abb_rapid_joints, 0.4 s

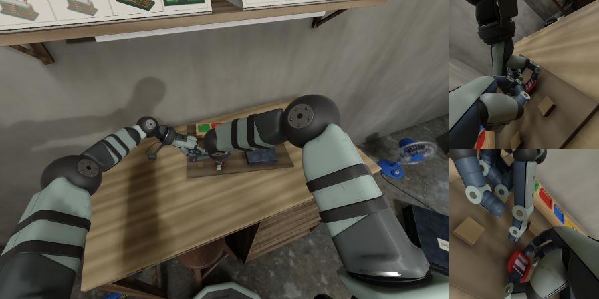R joints 114 -1 43 86 50 8 9, 580 -53 16, -3 0 -100, 98 -21 -3, 18, tips 14 17 91, 14 59 91, 6 36 56, -9 34 51. L joints 94 10 29 41 -41 -58 -66, 597 39 41, -2 -24 -97, 9 96 -25, 0, tips 27 -65 79, 24 -93 102, 5 -34 54, -8 -32 49. Torso joints 679. Base. Head -8 48. Camera 134 -10 590, 66 -9 -75, -14 -99 0
T_ROB_R: MoveAbsJ [113.8,-1.3,43.0,85.7,50.2,8.1,9.0], vmax, fine, tool0;
T_ROB_R: g_MoveTo 17.8;
T_ROB_R: Set_thumb [13.7,17.2,91.2];
T_ROB_R: Set_index [14.0,58.8,91.4];
T_ROB_R: Set_middle [5.6,36.4,56.0];
T_ROB_R: Set_ring [-8.7,34.3,50.8];
T_ROB_L: MoveAbsJ [94.4,10.1,29.0,41.0,-40.8,-57.7,-66.3], vmax, fine, tool0;
T_ROB_L: g_MoveTo 0.0;
T_ROB_L: Set_thumb [27.3,-65.4,79.4];
T_ROB_L: Set_index [24.3,-92.7,101.9];
T_ROB_L: Set_middle [4.7,-33.7,54.0];
T_ROB_L: Set_ring [-8.0,-31.7,49.0];
Set_torso [678.8];
Set_base [0.0,0.0,0.0];
Set_head [-7.9,47.9];

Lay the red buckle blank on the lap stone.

T_ROB_R: MoveAbsJ [116.3,-0.4,43.7,87.1,50.8,6.6,8.6], vmax, fine, tool0;
T_ROB_R: g_MoveTo 2.7;
T_ROB_R: Set_thumb [13.6,23.6,88.7];
T_ROB_R: Set_index [15.1,51.5,89.1];
T_ROB_R: Set_middle [5.6,36.9,53.3];
T_ROB_R: Set_ring [-8.7,34.8,48.7];
T_ROB_L: MoveAbsJ [94.5,10.1,29.0,41.1,-40.8,-57.6,-66.3], vmax, fine, tool0;
T_ROB_L: Set_thumb [27.0,-65.1,79.7];
T_ROB_L: Set_middle [5.0,-33.9,54.7];
T_ROB_L: Set_ring [-8.1,-31.8,48.9];
